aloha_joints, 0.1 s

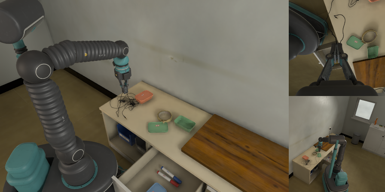R joints -49 -6 115 0 71 110, 303 285 648, -1 0 -100, 87 49 0, 0. Torso joints 89. Camera 399 -596 1282, 0 79 -61, 100 -4 -4
[-0.860, -0.101, 2.000, 0.008, 1.243, 1.919, 0.00, 0.089]

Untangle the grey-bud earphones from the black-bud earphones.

[-0.771, -0.077, 2.070, -0.001, 1.151, 1.919, 0.00, 0.089]
